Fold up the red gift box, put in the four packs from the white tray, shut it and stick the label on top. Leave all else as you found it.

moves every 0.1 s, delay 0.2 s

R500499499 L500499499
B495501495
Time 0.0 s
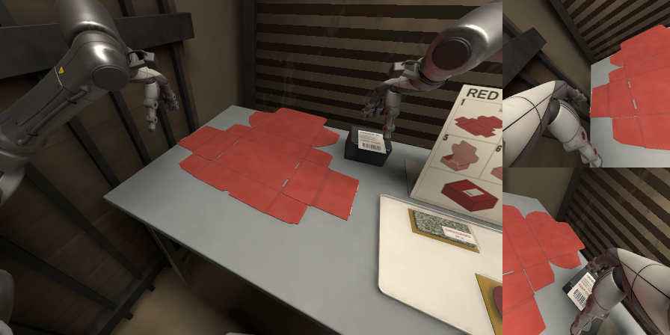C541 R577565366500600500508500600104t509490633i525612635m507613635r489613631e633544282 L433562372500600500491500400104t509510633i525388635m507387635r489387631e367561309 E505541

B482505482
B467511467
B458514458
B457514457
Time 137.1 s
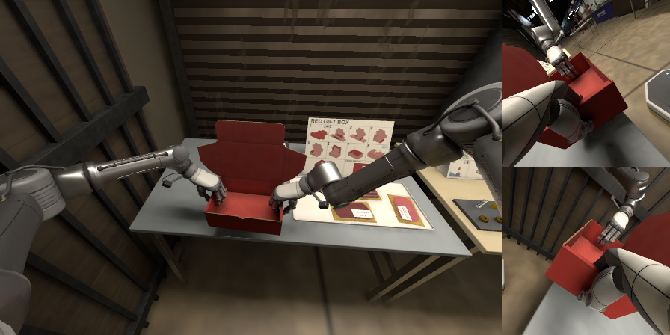C541 R520654357492600501402492516004t517538634i525558635m506559635r488559631e594540316 L456652368509600498402509517004t518456632i524436636m506435634r489435632e376578311 E505541

Rt493524490e508514497 Lt500481491
Rt493524490 Lt500481491
Rt493524490e505509498 Lt500481491
Rt493524491 Lt500481491r500502499
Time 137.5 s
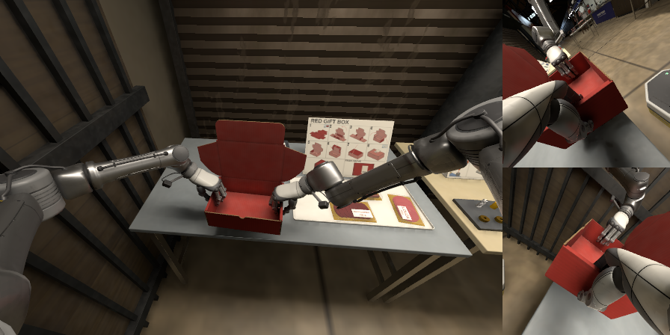C541 R520654357492600501402492516004t517538634i525558635m506559635r488559631e598544315 L456652368509600498402509517004t518456631i525436636m506435634r489435632e376578311 E505541

Rt493524491 Lt500481491
Rt493524491 Lt500481491
Rt493524490 Lt500481492
Rt493524490 Lt500481492 B501499501
Rt493524490 Lt500481491r500502500 B505496504
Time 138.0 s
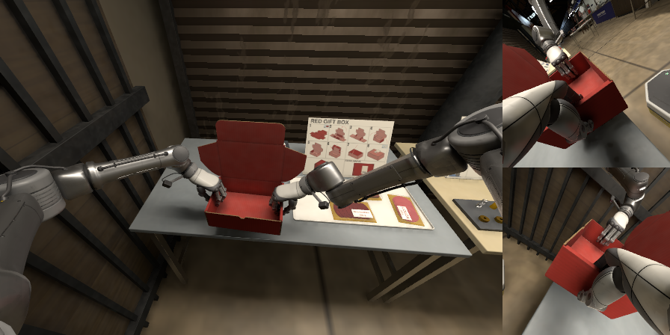C541 R520654357491600501402491516004t517538634i525558635m506559635r488559631e599546314 L456652368509600498402509517004t518456631i525436636m506435634r489435631e376578311 E505541

Rt493524491 Lt500481491 B512491510
Rt493523491 Lt500481491 B520486516
Rt493524491 Lt500481491r500503499 B528481522
Rt492524490 Lt500481491 B535476527
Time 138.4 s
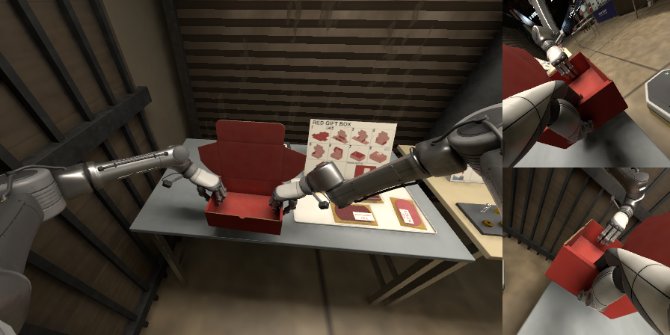C541 R521653358491600501402491516004t517538634i525558635m506559635r488559631e599546316 L456652369509600498402509517004t518456631i525436636m506435634r489435632e377578313 E505541

Rt492524490 Lt500481491 B541472532
Rt492524490 Lt500481491 B545469535
Rt492524490 Lt500481491 B548467538
Rt492523491 Lt500481491 B550466540
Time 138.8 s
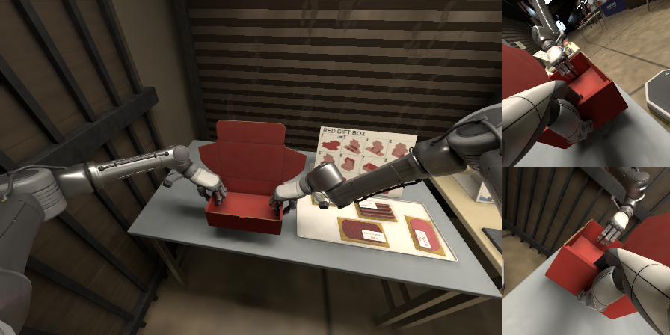C541 R520654357491600501402491516004t517538634i525558635m506559635r488559631e598546315 L456652369509600498402509517004t518456631i525436636m506435634r489435632e376578312 E505541

Rt492523491 Lt500480491 B551466540
Rt492523491 Lt500480491 B550466539
Rt492524491 Lt500480491 B548467538
Rt492524490r501495497 Lt500480491 B545469536
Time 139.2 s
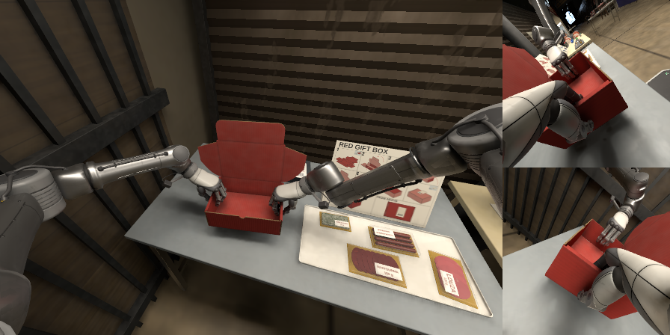C541 R520654357491600501402491516004t517538634i525558635m506559635r488559631e598546314 L456652368509600498402509517004t518456631i525436636m506435634r489435632e375578311 E505541

Rt492524490 Lt500480491 B541472533
Rt492524490 Lt500480491 B536476528
Rt492523491r500496498 Lt500480491 B529480523
Rt492523491 Lt500480491i498512496 B522485517
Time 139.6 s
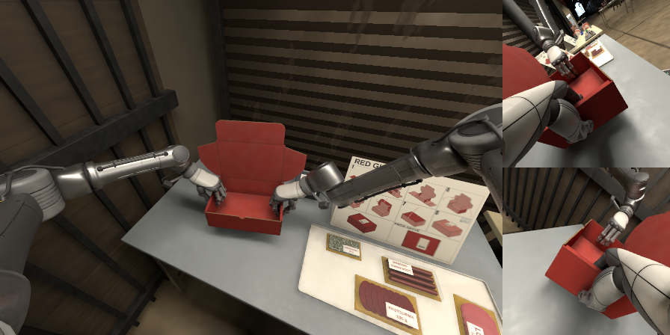C541 R520654356491600501402491516004t517538634i525558635m506559635r489559630e598546314 L456652368509600498402509517004t518456631i525436636m506435634r489435632e375578311 E505541

Rt492523491 Lt500480491 B514490511
Rt492523491 Lt500480491 B506495505
Rt492523491 Lt500480491
Rt492523491 Lt500480491i499513495
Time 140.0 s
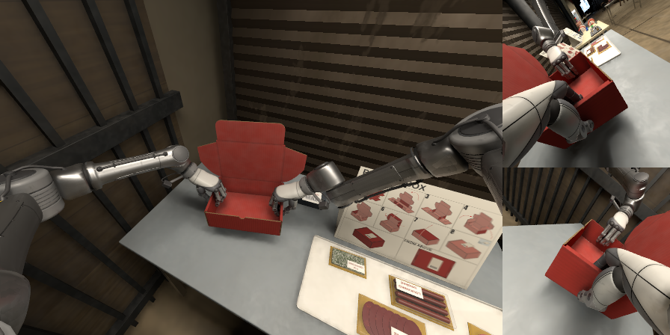C542 R520654356491600501402491516004t517538634i525558635m506559635r489559630e598545313 L456652368509600498402509517004t518456631i525436636m506435634r489435632e375577310 E505541

Rt492523491 Lt500480491
Rt492523491 Lt500480491
Rt492523491 Lt500480491
Rt492523491 Lt500480491
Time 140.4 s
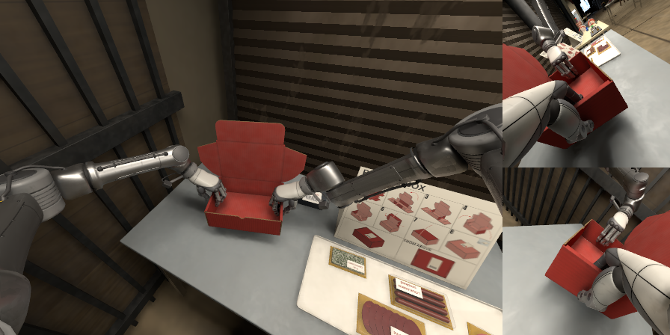C541 R521654357491600501402491516004t517538634i525558635m506559635r489559630e599546315 L456652368509600498402509517004t518456631i526436636m506435634r489435632e376578312 E505541

Rt492523491 Lt500480491i498512496
Rt492523491 Lt500480491
Rt492523491 Lt500480491
Rt492523491 Lt500480491
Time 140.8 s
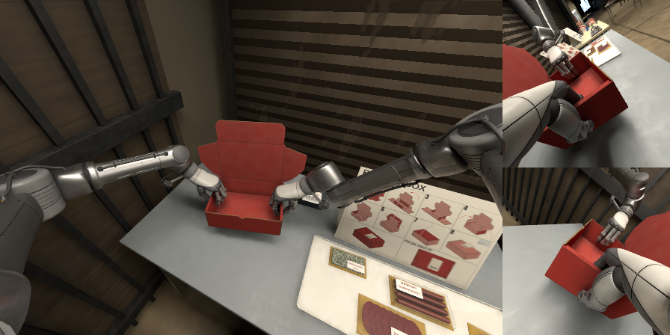C541 R520654357491600501402491516004t517538634i525558635m506559635r489559630e599546314 L456652368509600498402509517004t518456631i526436636m506435634r489435632e376578311 E505541

R498505496t492523491 L498505494t500480491
R493519488500499500500t492523491 L492519484500499500500t500480491
R490529484501498500500t492523491 L489529479500498500500t500480491
R491532486t492523491 L490532483501498500500t500480491
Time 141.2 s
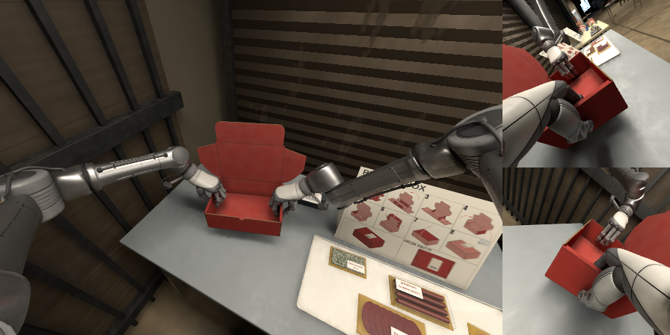C541 R519657355491600500402491515004t517538634i525558635m506559635r489559630e598549314 L454656365509600498402509516004t518456631i526436636m506435634r489435632e374579309 E505541

R495530492t492523491 L495530489t500480491
R499526496t492523491 L499527495t500480491
R501521499500500500500t495513496i499495498m500496498r500498499 L501521498t500489495i499507497m500502499r500501500e509511503
R501514499t499501500i500499500m500499500r500499500 L501514499t500499500i500501500m500501500r500501500
